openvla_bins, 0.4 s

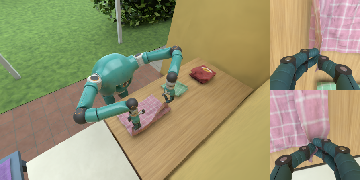R 5 258 899, 9 75 66, 55 51 -66, 0, tips 0 -7 146, 12 3 147, -12 4 147. L 261 85 1014, 6 72 69, -64 -50 58, 0, tips 0 4 146, 12 -1 146, -12 -4 147. Base. Camera 1763, 2 -65 -76

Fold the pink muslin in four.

113 116 140 122 131 125 0 128 128 128 128 128 128 128 128 128 110 112 144 125 129 128 0 128 128 128 128 128 128 128 128 128 128 128 128
